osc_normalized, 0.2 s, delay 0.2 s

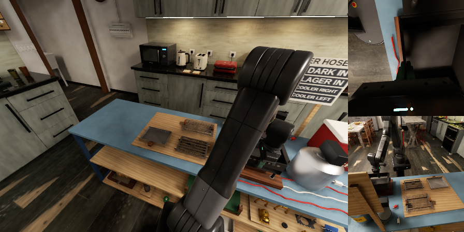R 407 -291 937, -1 0 -100, 99 -12 -1, 3. Base. Camera -83 20 1517, 79 20 -58, 25 -97 0

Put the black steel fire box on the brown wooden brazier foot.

[0.002, -0.001, -0.045, 0.000, 0.000, 0.000, 0.98, 0.000, 0.000, 0.000]
